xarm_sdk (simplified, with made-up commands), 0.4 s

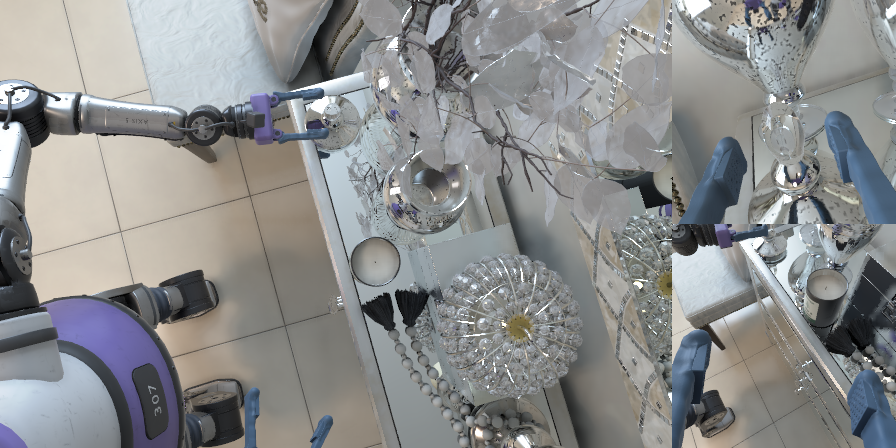R 397 -55 303, 34 67 -65, 76 -61 -23, 100. L 564 413 93, 99 -15 -7, -15 -99 -1, 60. Camera 516 115 1175, 2 8 -100, 96 -27 0
right.set_servo_cartesian([397.0, -55.0, 303.3, -160.5, -46.0, 36.7])
right.set_gripper_position(850)
left.set_servo_cartesian([564.1, 413.4, 93.0, -173.6, -86.1, -15.2])
left.set_gripper_position(510)

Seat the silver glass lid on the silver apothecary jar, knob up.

right.set_servo_cartesian([397.1, -55.1, 303.2, -160.4, -46.0, 36.7])
left.set_servo_cartesian([595.7, 408.5, 89.6, -174.4, -85.8, -14.4])
left.set_gripper_position(495)
